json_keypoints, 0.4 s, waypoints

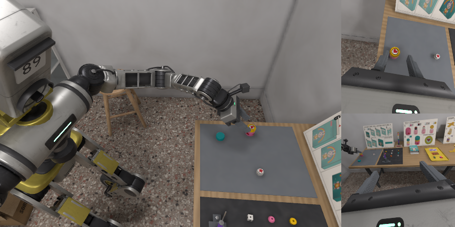R 260 -325 286, 89 34 -29, 39 -91 13, 110. L 608 329 68, 69 13 -72, 18 -98 0, 48. Base. Camera 568 -222 691, -29 60 -74, 93 37 -6
{"right": {"points": [152.8, -365.4, 320.8, 234.8, -265.3, 277.3, 285.5, -383.8, 294.5]}, "left": {"points": [525.9, 313.4, 153.8, 614.5, 295.3, 67.8, 601.9, 362.6, 67.9]}, "base": [0.0, 0.0, 0.000]}

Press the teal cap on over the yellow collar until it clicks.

{"right": {"points": [152.7, -365.3, 320.8, 234.6, -265.2, 277.4, 285.3, -383.7, 294.6]}, "left": {"points": [446.3, 272.9, 136.8, 533.7, 247.7, 50.6, 524.3, 320.1, 50.7]}}
